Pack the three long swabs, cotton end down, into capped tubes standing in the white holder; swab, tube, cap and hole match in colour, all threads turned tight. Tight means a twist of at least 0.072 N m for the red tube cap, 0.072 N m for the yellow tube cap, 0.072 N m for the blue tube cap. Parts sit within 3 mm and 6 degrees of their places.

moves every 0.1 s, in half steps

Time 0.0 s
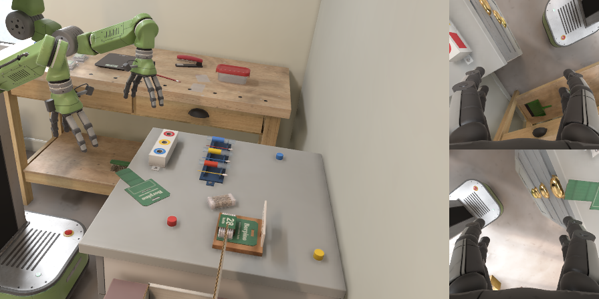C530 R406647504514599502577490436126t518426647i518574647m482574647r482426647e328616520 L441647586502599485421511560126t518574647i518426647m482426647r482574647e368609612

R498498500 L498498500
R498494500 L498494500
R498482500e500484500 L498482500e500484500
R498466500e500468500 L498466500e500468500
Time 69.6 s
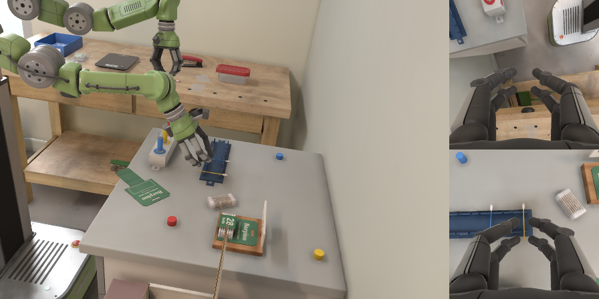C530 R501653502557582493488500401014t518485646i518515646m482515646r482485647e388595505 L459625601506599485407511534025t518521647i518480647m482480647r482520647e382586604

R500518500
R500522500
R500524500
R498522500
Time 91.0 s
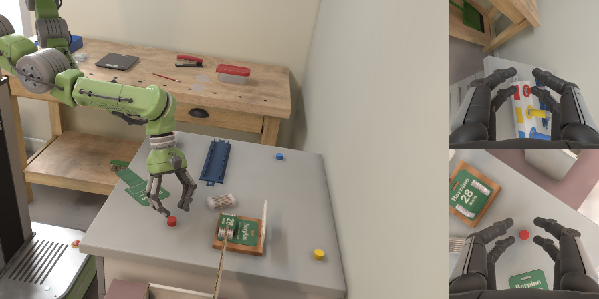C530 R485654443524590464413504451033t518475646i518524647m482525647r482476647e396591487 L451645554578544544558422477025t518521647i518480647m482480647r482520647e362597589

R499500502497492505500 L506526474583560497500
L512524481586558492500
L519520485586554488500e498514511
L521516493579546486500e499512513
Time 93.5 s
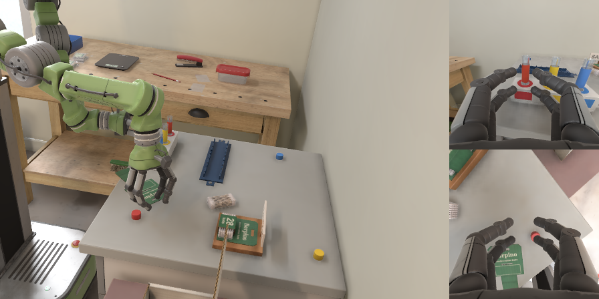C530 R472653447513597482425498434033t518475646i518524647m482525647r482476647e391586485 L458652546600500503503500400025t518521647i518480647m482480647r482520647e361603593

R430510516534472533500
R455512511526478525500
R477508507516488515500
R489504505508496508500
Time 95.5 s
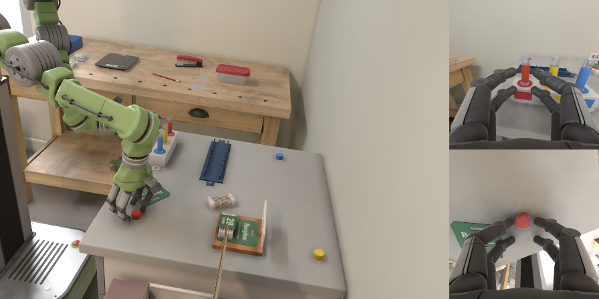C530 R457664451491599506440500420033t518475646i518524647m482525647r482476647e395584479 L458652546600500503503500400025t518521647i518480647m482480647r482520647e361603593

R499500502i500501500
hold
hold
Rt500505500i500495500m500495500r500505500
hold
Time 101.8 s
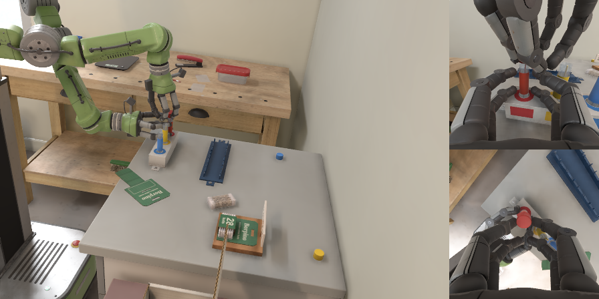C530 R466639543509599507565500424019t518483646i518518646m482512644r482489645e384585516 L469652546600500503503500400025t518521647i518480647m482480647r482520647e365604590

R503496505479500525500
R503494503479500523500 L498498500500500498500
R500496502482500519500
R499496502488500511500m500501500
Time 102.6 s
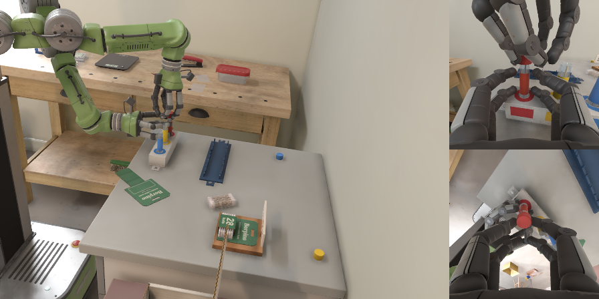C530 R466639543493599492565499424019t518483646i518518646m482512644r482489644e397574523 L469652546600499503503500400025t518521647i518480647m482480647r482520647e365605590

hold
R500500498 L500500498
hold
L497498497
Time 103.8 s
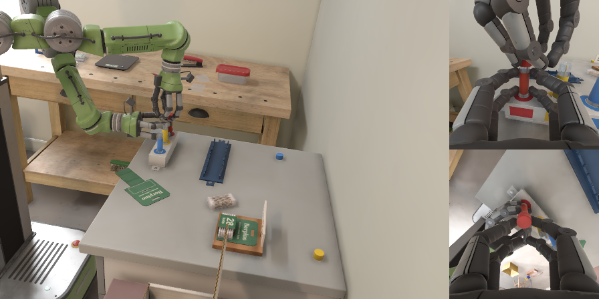C530 R466640543493599492565499424019t518483646i518518646m482510644r482490644e397575523 L469652546600499503503500400014t518516647i518485647m482485647r482515647e366605589

Lt500491496i500514494m500514494r500486494
Rt500506498i500491497m500498499r500502499 Lt500489495i500516493m500516493r500483492
Rt500507497i500489496m500497498r500504498
Rt500508498i500487496m500495498r500505498
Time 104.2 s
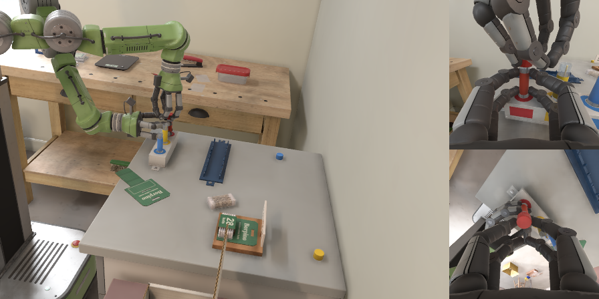C530 R466640543493599493565499424019t518483646i518518646m482509644r482492644e397575522 L469652546600499503503500400012t518514646i518486646m482486646r482514646e366605589

Rt500509497i500486495m500495498r500505498
Rt500508497i500488496m500498499r500502499
Rt500509496i500487495m500497498r500503498
Rt500510496i500485494m500495498r500505498
Rt500507498i500490497m500500501r500499500
R499500502500512500500t500504499i500494498m500504502r500496502
R495500505500534500500m500503501
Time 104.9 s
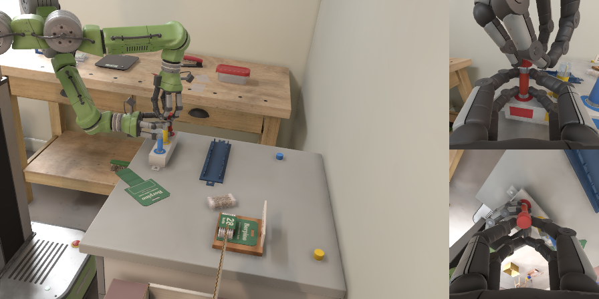C530 R466640543492599493563499422019t518483646i518517646m482508644r482492643e397575523 L469652546600499503503500400012t518514646i518486646m482486646r482514646e366605589

R494500508502564500500t500506498i500492497m500501500r500499500
R493500512502592500500t500507498i500489497m500498499r500503499
R495500515500606500500t500509497i500488496m500496498r500505498
R498500517500612500500i500486496m500495498r500505498
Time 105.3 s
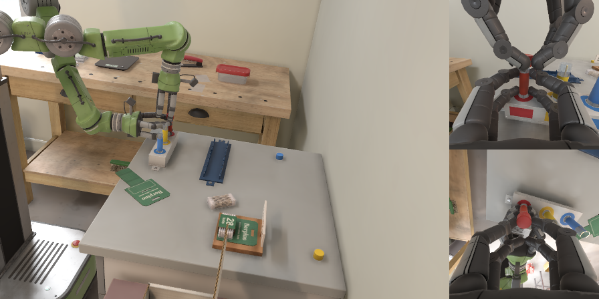C530 R465640546490599499507500400018t518483646i518518646m482508643r482493643e398579522 L469652546600500503503500400012t518514646i518486646m482486646r482513646e366605589

R502500516500614500500t500511496i500485494m500494497r500505497
R505500513502612500500i500484494r500505498
R507500513502612500500r500505498
R511500510500614500500m500495498
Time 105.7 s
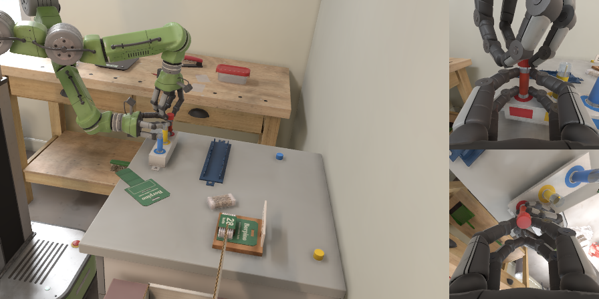C530 R466640549493599507431500428018t518483646i518517646m482507642r482494643e397584521 L469652546600500503503500400012t518514646i518487646m482486646r482513646e366605589

R512500507500614500500 L496498501
R515500505500614500500
R515500501502614500500
R514500497502612500500
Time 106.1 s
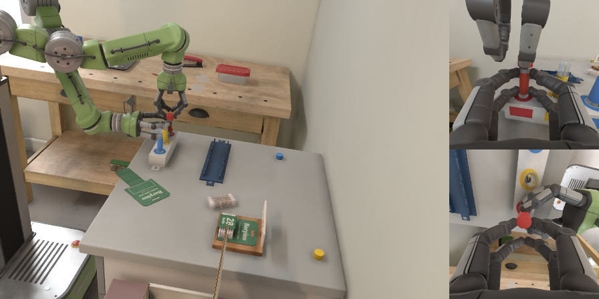C530 R470640551499599510400500493018t518483646i518517646m482507643r482494643e397590521 L469652546600500503503500400012t518514646i518487646m482486646r482513646e366605589

R513500493500612500500
R512500491500614500500
R512500489500614498500
R509500486500612498500e497504503
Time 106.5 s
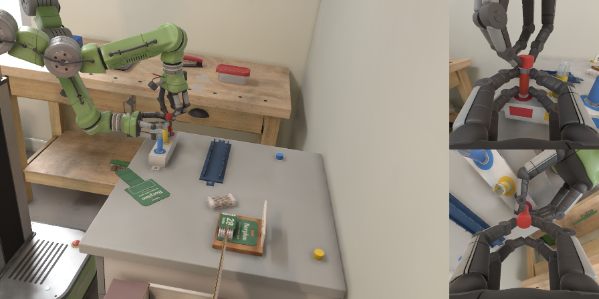C530 R474640549508599507435500576018t518484646i518517646m482507643r482494643e396593521 L468652546600499503503500400012t518515646i518487646m482486646r482513646e366605589

R504500483500612500500
R500500482502614500500
R498500482502614500500
R494500483500612500500
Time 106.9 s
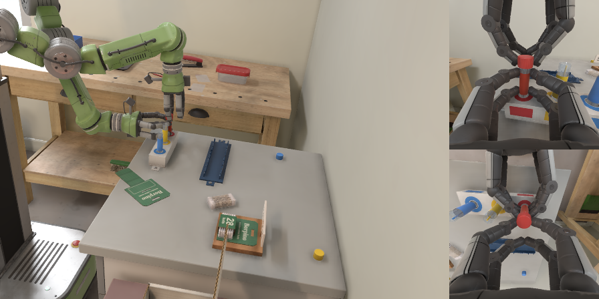C530 R475640545511599499513500599018t518484646i518517646m482507643r482494643e396594522 L468652546600499503503500400012t518514646i518487646m482486646r482514646e366604589

R490500484500612500500
R487500487500614500500
R485498489500614500500
R484498492500612500500i499484494
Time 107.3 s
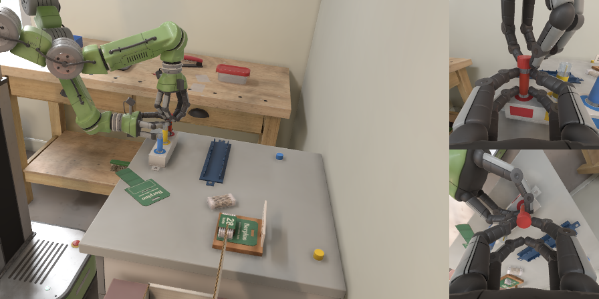C530 R472641542506599491582500557018t518484646i518517646m482507643r482494643e397594523 L468652546600499503503500400012t518514646i518487646m482486646r482514646e366604589

R484500493500600498500i499484494
R485498497500578500500i499484494
R489498498500548500500i499485494
R494500499500522500500i498484494
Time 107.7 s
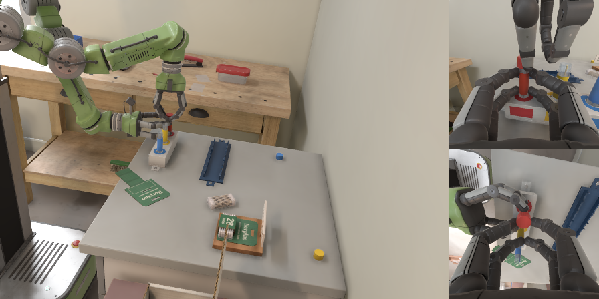C530 R470641541501599489600500502018t518484646i518517646m482507643r482494643e398594523 L469652546600499503503500400012t518514646i518487646m482486646r482514646e366604589

Rt501509496i498487495m500497499r500502499
Rt501506498i498492498m500502501r500498501
Rt500504498i498494498m500504501r500496501
R498498500500500500500t500502499i499497499m500501500r500499500
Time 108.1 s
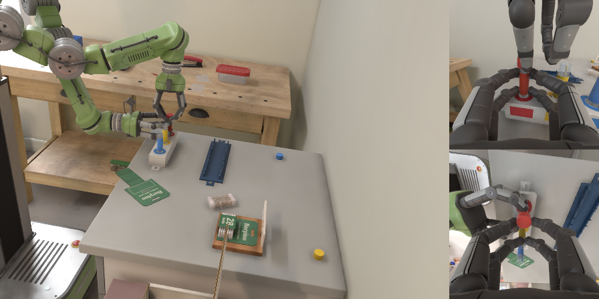C530 R470641541500599489600500499019t519483646i518518646m482508643r482492643e398594523 L469652546600499503503500400012t518514646i518487646m482486646r482514646e366604589

R498498499500504500500t500501500i500499500m500498499r500502499
R496498499500506500500t500499500i500501500m500499499r500501499
R496498501500508500500t500499500
R496498501500508500500t500498500i500502500m500502500r500498500
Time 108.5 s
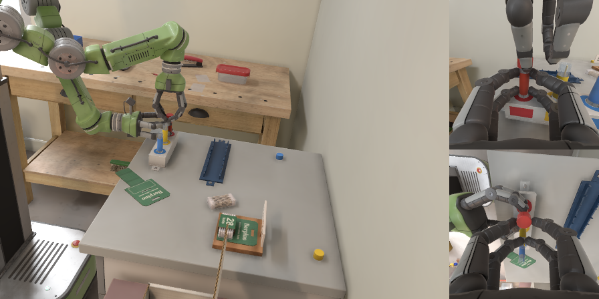C530 R469641541500599489600500495022t518482646i518519647m482508643r482493643e398594523 L469652546600499503503500400012t518514646i518487646m482486646r482513646e366604589

R496496499500506498500t500498500i500502500m500503501r500497501
R498496499500506498500t500495500i500505500m500510502r500489502
R498498499500506500500t500496500i500504500m500511503r500488503
R498494500500492500500i500502500m500511503r500489503
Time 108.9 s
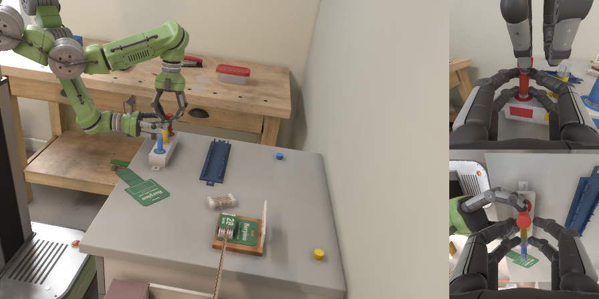C530 R469640541500599489600499491030t518477646i518523647m482516644r482484644e398594523 L469652546600499503503500400012t518514646i518487646m482486646r482513646e366604589

R502490500500468500500r500493502 Li500514494m500516493r500485494
R506486501500438500500m500504501r500496501
R509488502500408500500
R510492506500392500500
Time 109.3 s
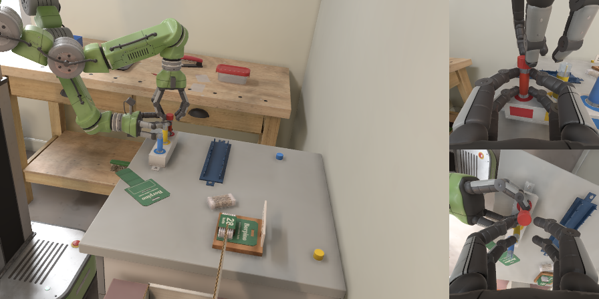C530 R471638541503599490597499523031t518476646i518524647m482522646r482478646e397594523 L469652546600499503503500400012t518514646i518487646m482486646r482514646e366604589

R510494508498386500500m500501500
R509498510498386500500r500499500
R507498513500386500500
R503500514500384500500
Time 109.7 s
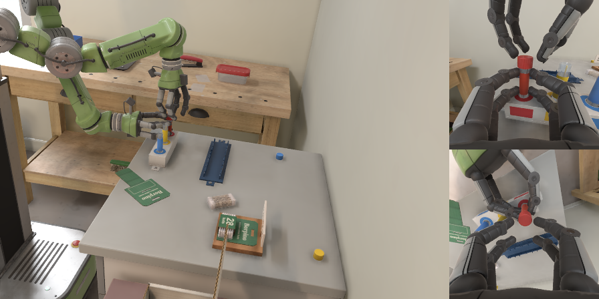C530 R473638543510599495548500588031t518476646i518524647m482523646r482477646e396594522 L469652546600499503503500400012t518514646i518487646m482486646r482514646e366604589

R501498514500384500500
R497498515500386500500
R493498516500386500500
R489498515500384500500
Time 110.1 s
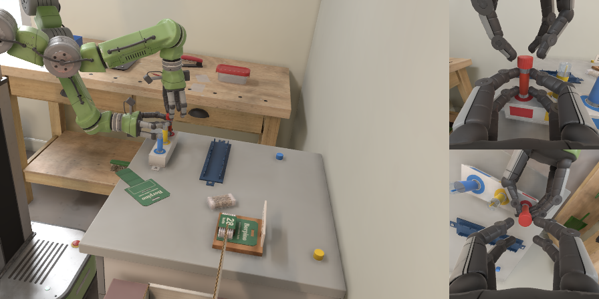C530 R474638547509599505456500590031t518476646i518524647m482523646r482477646e396592521 L469652546600499503503500400012t518514646i518487646m482486646r482514646e366604589

R487498513500384498500
R486500509500386498500
R485498506498386500500e506474499 Le502502500
R482498504498386500500
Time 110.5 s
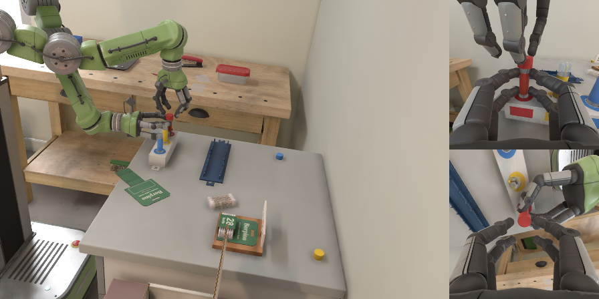C530 R471638549504599510407500536031t518476646i518524647m482523646r482477646e396589521 L469652546600499503503500400012t518514646i518487646m482486646r482514646e366604589

R482498500500384500500
R481504496500384500500
R484506493500386500500
R486510493498400500500
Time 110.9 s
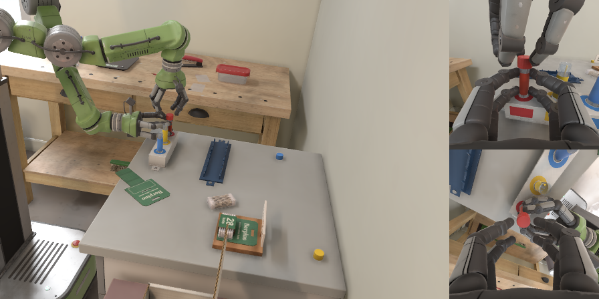C530 R468638549495599509411500453031t518476646i518524647m482523646r482477646e397584521 L469652546600499503503500400012t518514646i518487646m482486646r482514646e366604589

R490508494500424500500
R493506496500452500500
R495502497500476498500
hold
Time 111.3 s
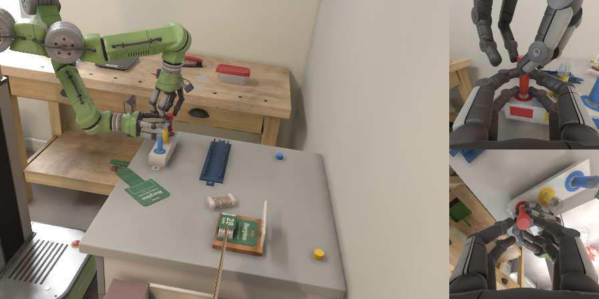C530 R466640548492599506445500417031t518476646i518524647m482523646r482477646e397582521 L469652546600499503503500400012t518514646i518487646m482486646r482514646e366604589

R498500500500498500500
hold
hold
hold
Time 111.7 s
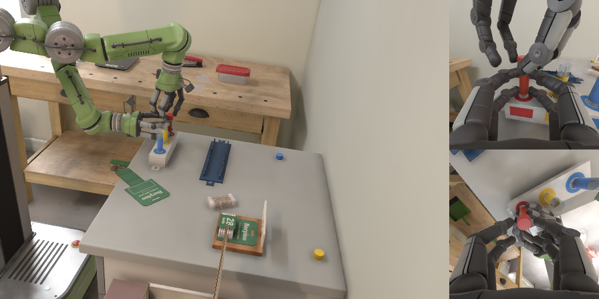C530 R466640548492599506446500416031t518476646i518524647m482523646r482477646e398582521 L469652546600499503503500400012t518514646i518487646m482486646r482514646e366604589

R496498501t500501500i500498500m500498500r500502500
Rt500505499i500492498m500493498r500507498
Rt500505500i500495500m500496500r500504500
Rt500504500i500495500m500496500r500504500
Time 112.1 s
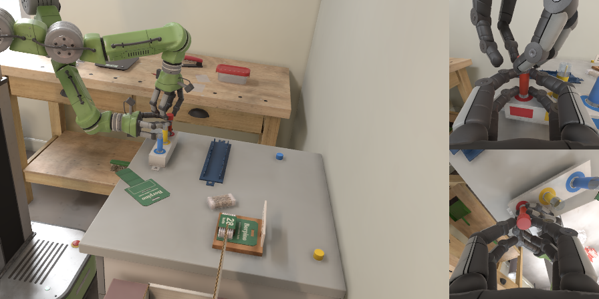C530 R466640548492599506446500416023t518481646i518519646m482519646r482481646e398582521 L469652546600499503503500400012t518514646i518487646m482486646r482514646e366604589

Rt500504500i500502500m500498501r500502501
Rt500499500i500502500m500497501r500503501
Rt500499500i500499500m500499500r500501500
Rt500504499i500491498m500495498r500505498
Rt500510497i500485495m500489495r500511495
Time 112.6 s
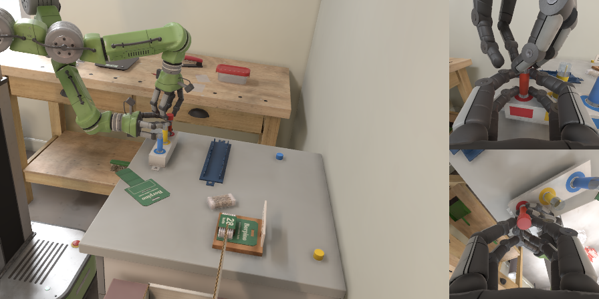C530 R466640548492599506446500416022t518481646i518519646m482516646r482484646e398582521 L469652546600499503503500400012t518514646i518487646m482486646r482514646e366604589

Rt500512496i500482493m500486494r500514494
hold
R498498500500504500500t500512496i500482494
R499498502500522500500i500483494
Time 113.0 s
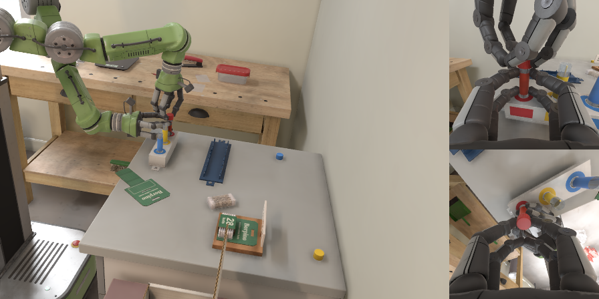C530 R466640548491599506445500417019t518483646i518517646m482506642r482494642e398582521 L469652546600499503503500400012t518514646i518487646m482486646r482514646e366604589

R501498506500546500500
R506498507500576500500
R510498506500600500500
R511498504500610498500
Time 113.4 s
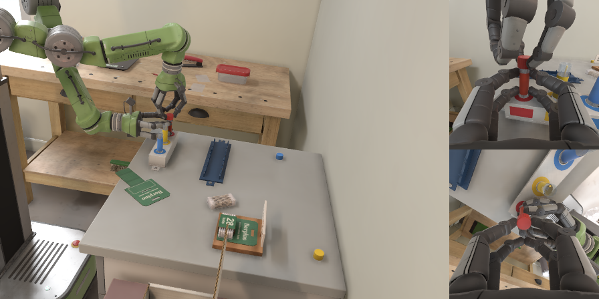C530 R468640550495599509411500455018t518483646i518517646m482506642r482494642e397586521 L469652546600499503503500400012t518514646i518487646m482486646r482514646e366604589

R513498503500612498500
R512498499500614500500
R512498497502612500500
R513498493502612500500
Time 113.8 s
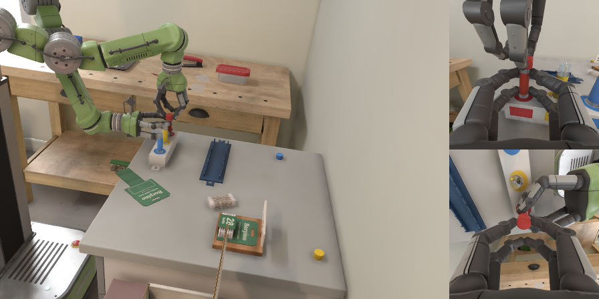C530 R471640550504599510406500535018t518483647i518517646m482506642r482494642e396590521 L469652546600499503503500400012t518514646i518487646m482486646r482514646e366604589

R510498491500612500500
R507498488500612500500
R505500486500612500500
R503500485500614500500
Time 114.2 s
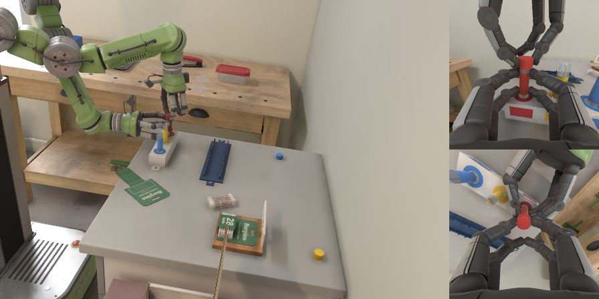C530 R474640547509599504463500593018t518483647i518517646m482506642r482494642e395593521 L469652546600499503503500400012t518514646i518487646m482486646r482514646e366604589

R498498484500612500500
R496498484500612500500
R492498485500612500500
R491498486500612500500
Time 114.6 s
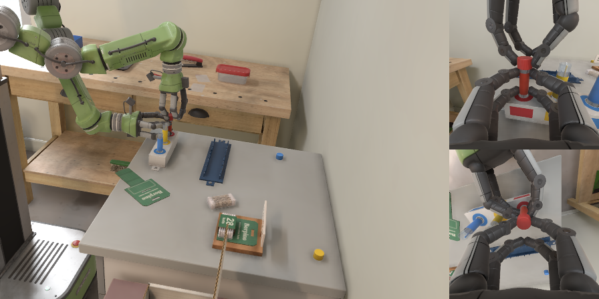C530 R473640544509599496543500590018t518483647i518517646m482506642r482494642e396594522 L469652546600499503503500400012t518514646i518487646m482486646r482514646e366604589

R489498488500612500500
R486498491500612500500
R484498493500608500500
R485498495500590500500
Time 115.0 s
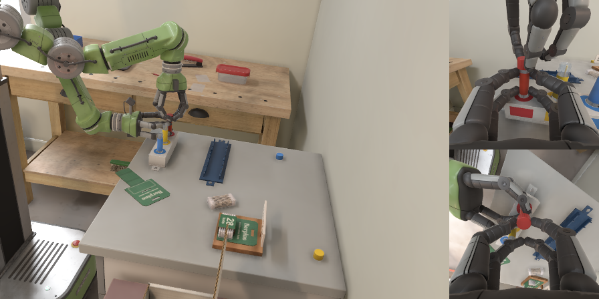C530 R471641542504599491592500539018t518483647i518517646m482506642r482494642e397594523 L469652546600499503503500400012t518514646i518487646m482486646r482514646e366604589

R489498496500566500500
R494498499500534500500
hold
hold
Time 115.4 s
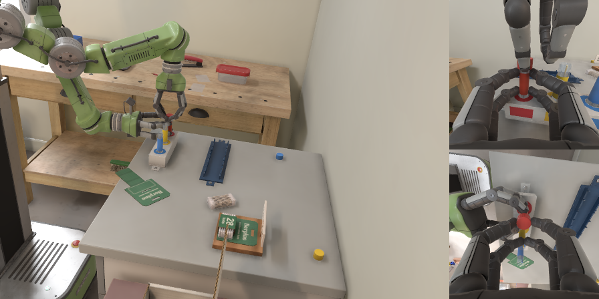C530 R470641542500599490600500500018t518483647i518517646m482506642r482494642e398594523 L469652546600499503503500400012t518514646i518487646m482486646r482514646e366604589

R496498499500502500500t500509497i500487496m500496499r500504499
R496498499500506500500t500503499i500495499m500499500r500501500
R496498499500508500500t500499500i500501500m500501500r500499500
R498498499500508500500t500499500m500501500r500499500
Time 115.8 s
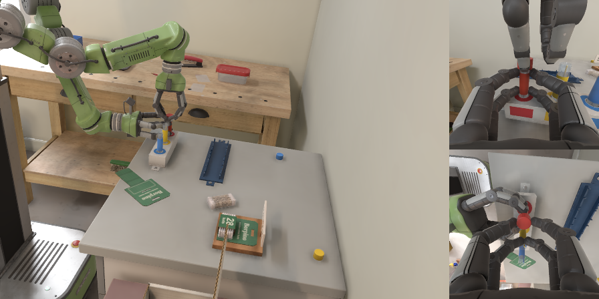C530 R469641541500599490600500497020t518482647i518518647m482507643r482493643e398594523 L469652546600499503503500400012t518514646i518487646m482486646r482514646e366604589

R498498499500506500500t500498500i500502500m500502500r500498500
R496496501500506500500t500498500i500502500m500503500r500497500
R496496501500506500500t500495500i500505500m500508501r500493501
Rt500496500i500503500m500511503r500490503
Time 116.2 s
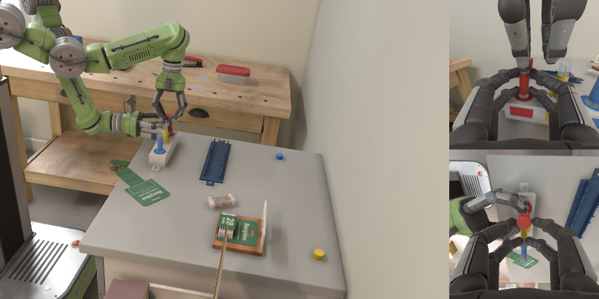C530 R469640542499599490600500491026t518479647i518521647m482510643r482489643e398593523 L469652546600499503503500400012t518514646i518487646m482486646r482514646e366604589

R500492498500482500500m500511503r500489503
R504486499500456500500m500508503r500492503
R506486501500426500500m500505502r500494502
R509490504500402500500m500503501
